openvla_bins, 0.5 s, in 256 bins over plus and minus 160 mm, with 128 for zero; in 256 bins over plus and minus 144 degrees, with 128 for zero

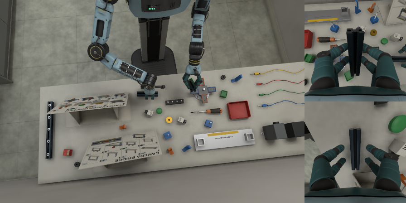R -16 -60 1306, -1 24 97, 0 97 -24, 49, tips 19 -32 131, 19 33 131, -19 33 131, -19 -33 131. L 231 -94 1192, -1 85 52, -100 0 -1, 23, tips 19 18 130, 19 -21 130, -19 -21 131, -19 19 131. Base. Camera 1315, 1 -24 -97

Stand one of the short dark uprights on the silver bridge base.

128 133 151 128 128 128 68 128 135 128 128 122 128 128 122 128 128 134 128 128 128 128 128 128 128 18 128 128 128 128 128 128 128 128 128 128 128 128 128 128 128
